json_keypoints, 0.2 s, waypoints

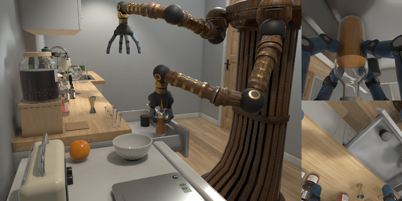R 693 -425 1231, 0 0 -100, 0 100 0, 195, tips 0 -110 179, 109 0 179, 0 109 179, -109 0 179. L 615 49 886, -15 -41 -90, 88 35 -31, 51, tips 0 36 178, 38 0 178, 1 -34 177, -33 0 177. Camera 1097 1228 1261, -33 -92 -22, -94 34 0
{"right": {"points": [692.8, -424.7, 1350.7, 692.4, -532.6, 1230.8, 692.6, -317.2, 1230.6], "thumb": [0.0, -109.6, 178.9], "index": [109.4, 0.0, 179.0], "middle": [0.0, 109.4, 179.0], "ring": [-109.4, 0.0, 179.0]}, "left": {"points": [632.9, 98.9, 993.9, 645.9, 61.8, 875.0, 583.3, 36.6, 897.3], "thumb": [0.0, 36.2, 178.2], "index": [38.2, -0.4, 177.8], "middle": [0.7, -34.5, 177.4], "ring": [-32.8, -0.1, 177.3]}}

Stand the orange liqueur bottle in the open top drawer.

{"right": {"points": [692.6, -425.0, 1350.6, 692.4, -532.8, 1230.7, 692.6, -317.4, 1230.5]}, "left": {"points": [632.7, 99.0, 978.2, 639.5, 59.5, 861.6, 589.9, 39.4, 879.1], "thumb": [0.0, 7.0, 162.5], "index": [-2.7, 2.5, 153.9], "middle": [-1.1, 2.6, 156.4], "ring": [3.3, -1.1, 156.3]}}
